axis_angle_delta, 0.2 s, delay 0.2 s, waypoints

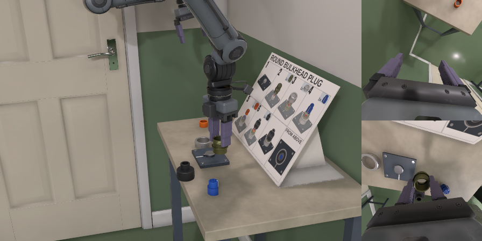R 283 -381 100, 0 0 -100, 19 -98 0, 39. L 485 202 277, 16 -15 -98, -99 -5 -16, 94. Base. Camera -233 -1335 584, 36 86 -37, 91 -40 -4

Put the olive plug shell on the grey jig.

right position: 0.2 1.5 0.0; rotation: 0.00 0.00 1.00 18.1; gripper: 2.7
left position: 0.0 0.0 0.0
base: 0.0 0.0 0.0
